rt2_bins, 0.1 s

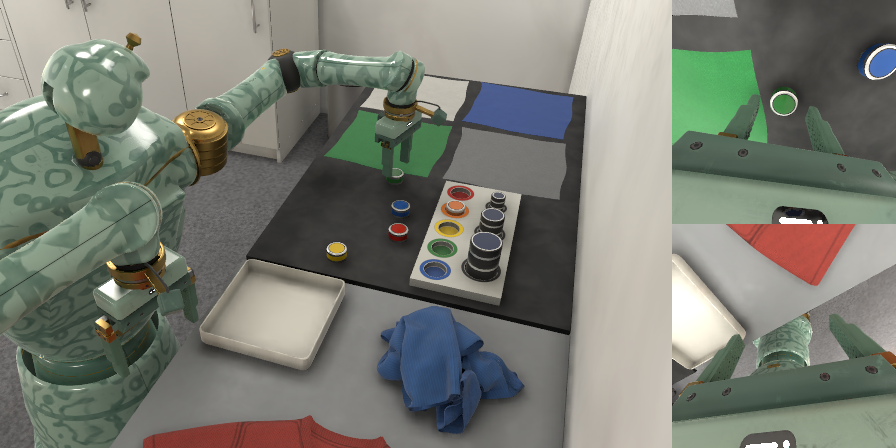R 451 -112 913, 0 0 -100, 0 -100 0, 110. L 399 580 825, -1 0 -100, 0 -100 0, 60. Base. Camera 995 -425 1553, -48 63 -61, 80 60 0

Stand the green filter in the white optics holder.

0 128 128 128 128 128 128 0 128 128 123 128 128 128 111 128 128 128
